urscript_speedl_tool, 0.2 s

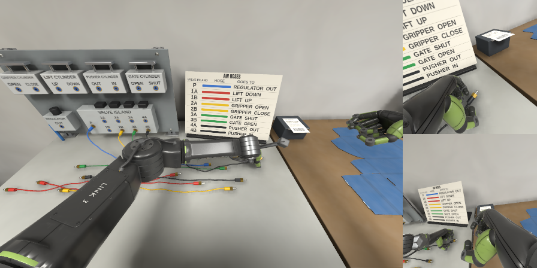R 425 263 309, -77 62 13, 16 -1 99, 15, tips 17 26 106, 17 69 108, 6 43 74, -10 40 66, -22 39 59. L 241 485 396, 38 92 -5, -13 0 -99, 15, tips 17 -26 106, 17 -68 107, 6 -43 73, -10 -41 63, -22 -40 57. Base. Camera 1343, 0 65 76, 100 0 0

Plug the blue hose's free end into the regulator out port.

speedl(in_tool([0.000, 0.000, 0.000, 0.00, 0.00, 0.00]), a=5) # right
rq_move(213) # right
set_thumb([0.000, 0.000, 0.000]) # right
set_index([0.000, 0.000, 0.000]) # right
set_middle([0.000, 0.000, 0.000]) # right
set_ring([0.000, 0.000, 0.000]) # right
set_little([0.000, 0.000, 0.000]) # right
speedl(in_tool([0.047, 0.072, -0.065, 0.01, 0.02, -0.02]), a=5) # left
rq_move(214) # left
set_thumb([0.000, 0.000, 0.000]) # left
set_index([0.000, 0.000, 0.000]) # left
set_middle([0.000, -0.001, 0.007]) # left
set_ring([0.000, 0.000, 0.000]) # left
set_little([-0.002, -0.001, 0.007]) # left
set_base([0.000, 0.000, 0.00])
